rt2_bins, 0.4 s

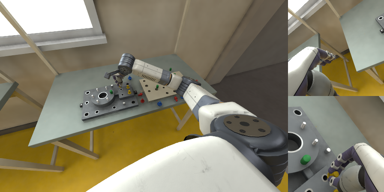R 613 -119 91, 0 0 -100, 97 25 0, 4, tips 15 36 124, 24 53 125, 6 57 126, -10 43 56, -22 42 51. L 373 399 325, 0 0 -100, -100 0 0, 96, tips 15 12 123, 21 -106 124, 4 -106 125, -13 -107 122, -28 -104 102. Base. Head -28 50. Camera 118 -36 542, 56 -30 -77, -47 -88 0

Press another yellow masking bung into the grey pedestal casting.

0 129 129 122 128 128 128 255 128 127 128 129 129 128 128 128 128 128 127 129 129 127 130 128 128 128 128 128 128 0 128 128 128 128 128 128 128 128 128 128 128 128 128 128 128 128 128 128 128 128
